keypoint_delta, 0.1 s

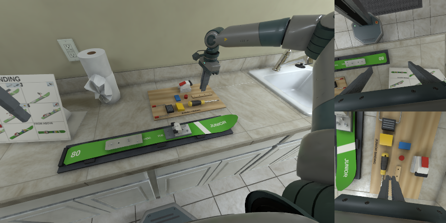R 206 422 593, 0 100 1, -24 -1 97, 10. L -453 249 205, 0 100 0, -97 0 -24, 128. Base. Head -14 46. Camera 524, 0 72 69, 100 0 0

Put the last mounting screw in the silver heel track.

R444494458496500507501500488 L500500500500500500500500500 B500500500 E500499
